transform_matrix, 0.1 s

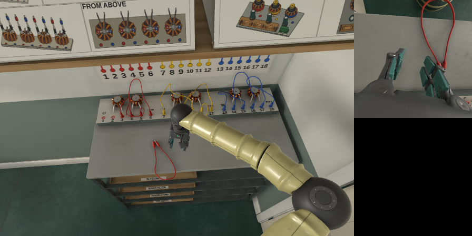R 727 -129 75, -3 7 -100, -2 100 7, 50. Base. Camera 302 -233 965, 53 13 -84, 20 -98 -3
matrix: -0.999 -0.017 -0.032 0.727 -0.019 0.997 0.070 -0.129 0.031 0.071 -0.997 0.075; gripper: 0.050
base: 0.000 0.000 0.000

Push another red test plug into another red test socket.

matrix: -0.970 -0.242 -0.021 0.717 -0.243 0.970 0.023 -0.097 0.015 0.027 -1.000 0.073
